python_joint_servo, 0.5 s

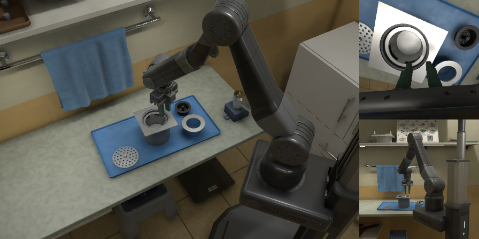R joints 5 42 90 0 47 13, 539 -103 932, 0 0 -100, -30 -95 0, 26. Torso joints 503. Camera 139 747 1928, 25 -62 -75, -93 -36 -1
arm.servo_j([0.080, 0.737, 1.573, 0.002, 0.827, 0.226])
arm.gripper.move(0.026)
torso.move(0.503)

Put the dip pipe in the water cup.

arm.servo_j([0.199, 0.686, 1.765, 0.003, 0.689, 0.426])
